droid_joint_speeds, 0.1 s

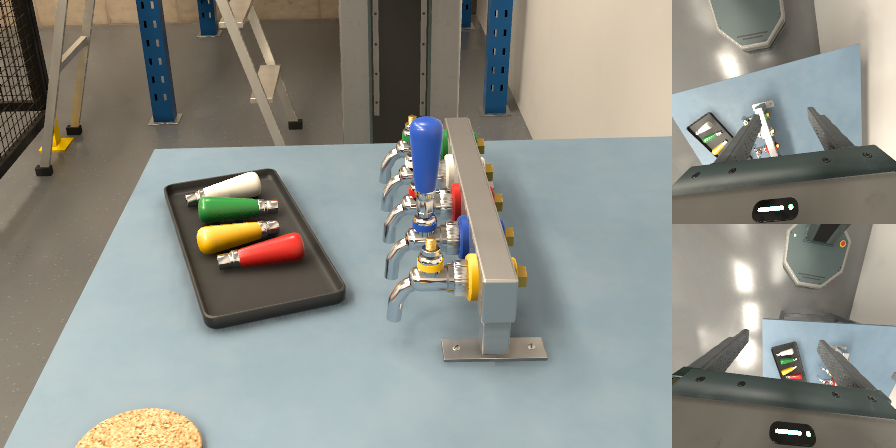R joints 119 45 -90 118 -63 98 -106, 478 -211 361, 0 0 -100, 0 100 0, 128. L joints 98 39 -81 106 99 -102 68, 577 193 270, 1 0 -100, 1 100 0, 87. Torso joints 738. Camera 1564 73 471, -87 -11 -48, -11 99 -4

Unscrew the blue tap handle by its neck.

[0.00, 0.00, 0.00, 0.00, 0.00, 0.00, 0.00, 0.00, -0.07, -0.21, 0.02, -0.42, -0.32, 0.16, -0.70, 0.63, 0.000]
